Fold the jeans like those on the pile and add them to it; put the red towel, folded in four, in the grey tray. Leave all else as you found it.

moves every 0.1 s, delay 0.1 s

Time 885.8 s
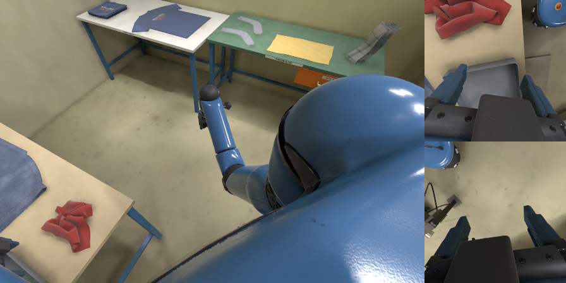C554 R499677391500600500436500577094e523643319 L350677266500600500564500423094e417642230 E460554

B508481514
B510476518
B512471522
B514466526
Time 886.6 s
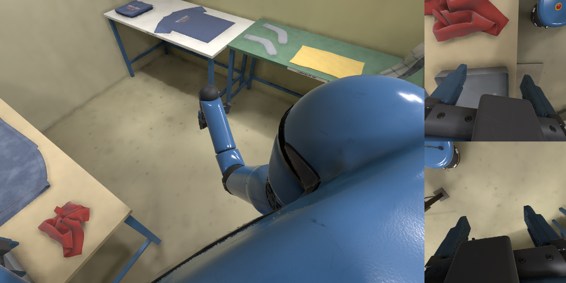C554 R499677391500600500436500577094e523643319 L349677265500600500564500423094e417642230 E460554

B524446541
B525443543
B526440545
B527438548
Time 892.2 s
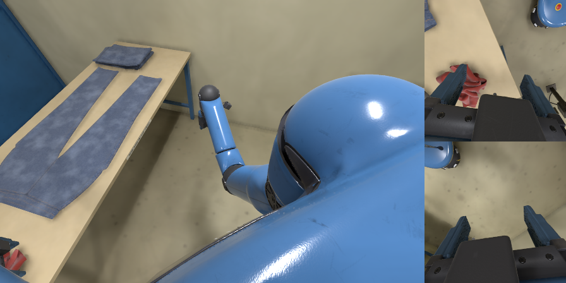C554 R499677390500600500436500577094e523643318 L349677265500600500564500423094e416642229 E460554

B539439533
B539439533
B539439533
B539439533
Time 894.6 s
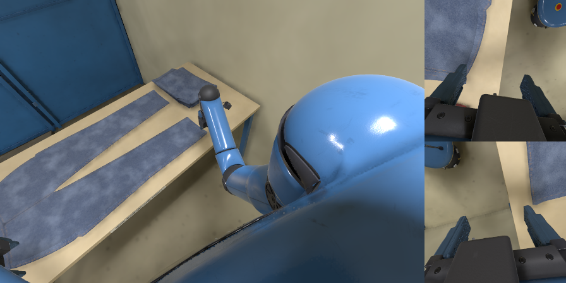C554 R499677390500600500436500577094e523643316 L349677265500600500564500423094e416642227 E460554

B514479511
B511482510
B509485508
B507487507
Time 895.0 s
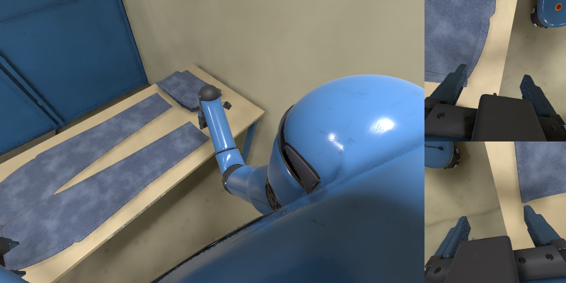C554 R499677390500600500436500577094e523643316 L349677265500600500564500423094e416642228 E460554

B505491505
B503494503
hold
hold
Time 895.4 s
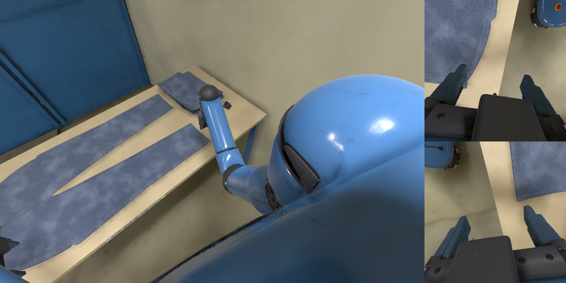C554 R499677390500600500436500577094e522643317 L349677265500600500564500423094e416642228 E460554

hold
hold
hold
hold
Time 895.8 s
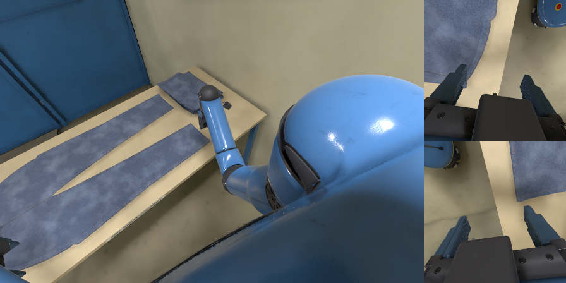C554 R499677390500600500436500577094e523643318 L350677265500600500564500423094e417642229 E460554

hold
B501500500
B504500500
B507500501
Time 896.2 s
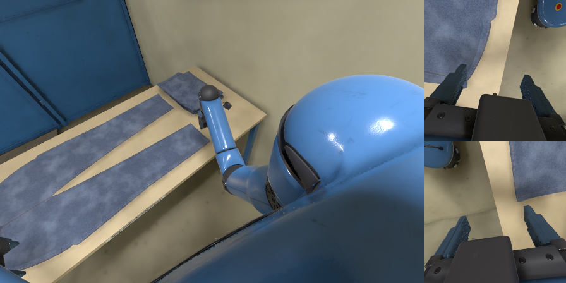C554 R499677390500600500436500577094e523643318 L349677265500600500564500423094e416642229 E460554

B511500501
B514501501
B517501500
B519500501
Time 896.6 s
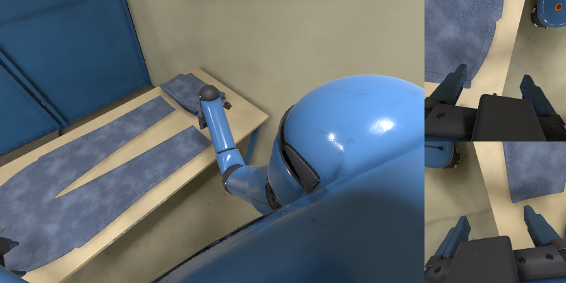C554 R499677390500600500436500577094e523643317 L349677265500600500564500423094e417642228 E460554

B522500501
B525501501
B528501501
B529501502
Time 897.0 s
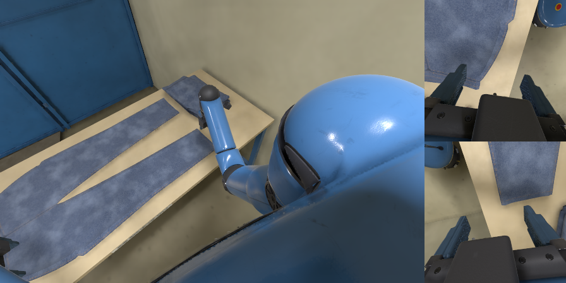C554 R499677390500600500436500577094e523643317 L349677265500600500564500423094e417642228 E460554

B531501502
B533501502
B534501502
B535501502
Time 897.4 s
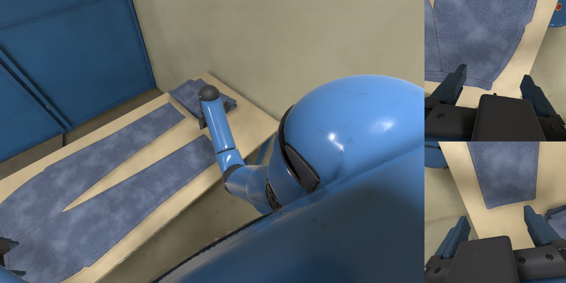C554 R499677390500600500436500577094e524643317 L350677265500600500564500423094e418642228 E460554

B535501501
B536501502
B536501502
B536501502
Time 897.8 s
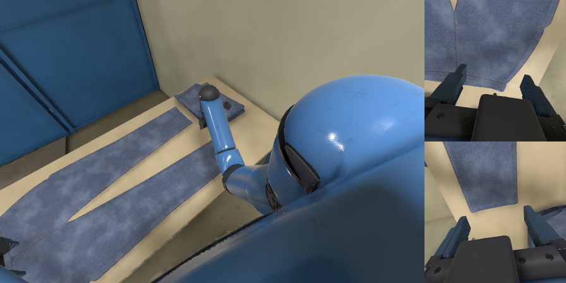C554 R499677390500600500436500577094e523643318 L349677265500600500564500423094e416642229 E460554

B535501502
B535501502
B533500501
B532500501
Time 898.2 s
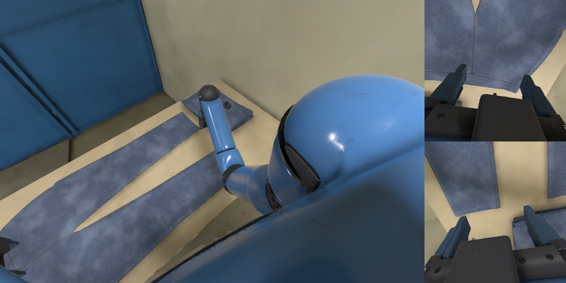C554 R499677390500600500436500577094e524643316 L350677265500600500564500423094e418642227 E460554

B530501502
B529501502
B526501501
B524501501
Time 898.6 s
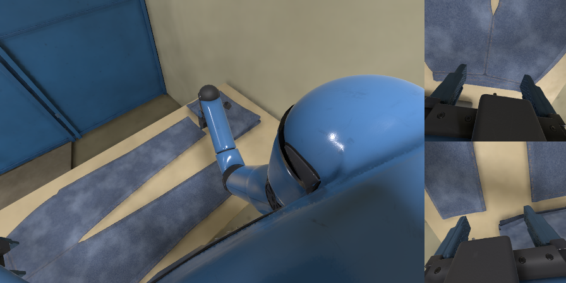C554 R499677390500600500436500577094e523643318 L350677265500600500564500423094e417642229 E460554

B521501501
B518500501
B515500501
B513500501
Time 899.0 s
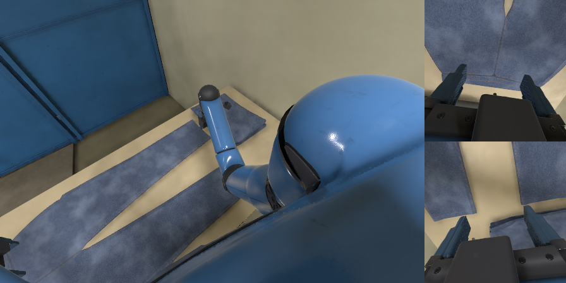C554 R499677390500600500436500577094e523643318 L350677265500600500564500423094e417642229 E460554

B509500500
B506500500
hold
hold
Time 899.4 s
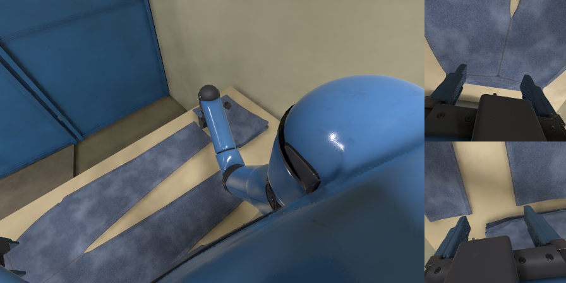C554 R499677390500600500436500577094e523643318 L350677265500600500564500423094e417642229 E460554

hold
hold
hold
hold
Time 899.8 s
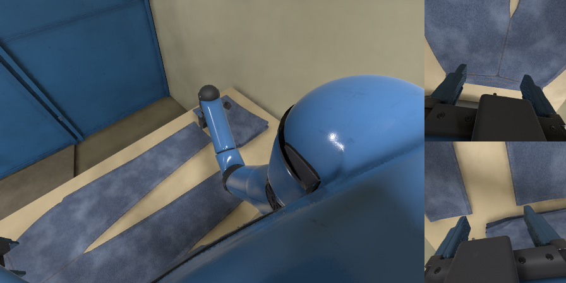C554 R499677390500600500436500577094e522643318 L349677265500600500564500423094e416642229 E460554

hold
E514502
E541506
E574511
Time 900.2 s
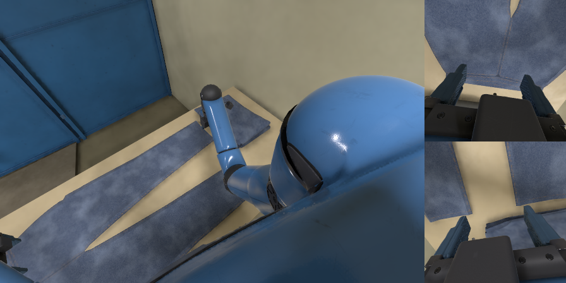C555 R508677390500600500440500580094e527642317 L352677274500600500560500420094e416642234 E463555

E602515
E615517
E610516
E587512
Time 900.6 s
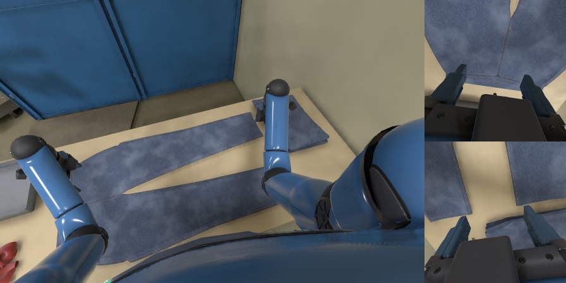C558 R576676373500600500482500598094e561641298 L384676338500600500518500402094e425641273 E489559

E553507
hold
hold
hold
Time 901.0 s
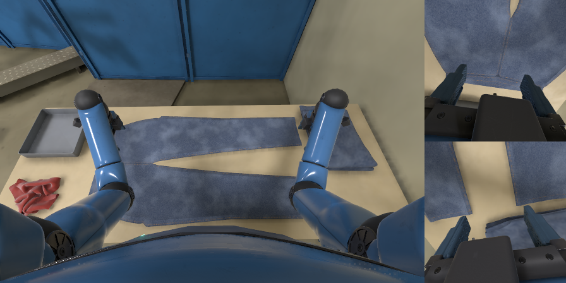C560 R600676358500600500500500600094e571641287 L405676358500600500500500400094e433641287 E500560

hold
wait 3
B505497500
B512494501
B516492502
